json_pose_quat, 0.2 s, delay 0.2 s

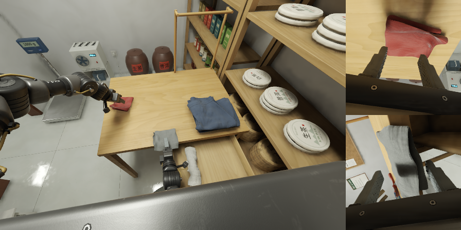R 411 -17 802, 94 1 -33, -33 1 -94, 76. L 717 254 889, 45 -15 -88, 31 95 0, 56. Base. Head -9 54. Camera 122 -11 1503, 58 -9 -81, -15 -99 0
{"right": {"position": [0.411, -0.017, 0.802], "rotation": [0.411, -0.577, 0.578, -0.404], "gripper": 0.076}, "left": {"position": [0.717, 0.254, 0.889], "rotation": [0.240, 0.152, 0.958, -0.038], "gripper": 0.056}, "base": [0.000, 0.000, 0.000], "head": [-0.149, 0.949]}

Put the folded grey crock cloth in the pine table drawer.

{"right": {"position": [0.409, -0.017, 0.802], "gripper": 0.073}, "head": [-0.151, 0.949]}
